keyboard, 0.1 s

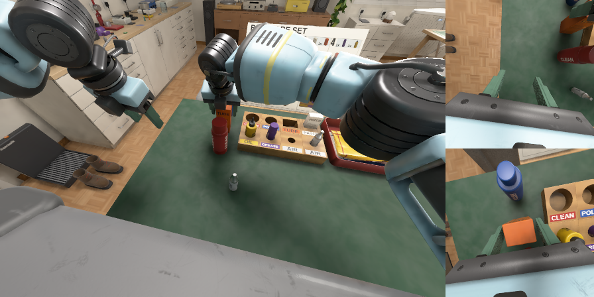R 5 332 425, 6 94 34, 99 -1 -17, 65. L -196 259 296, 9 97 24, 94 0 -35, 60. Base. Head 12 52. Camera 418, 0 79 61, 100 0 0

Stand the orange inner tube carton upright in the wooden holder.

R> x4
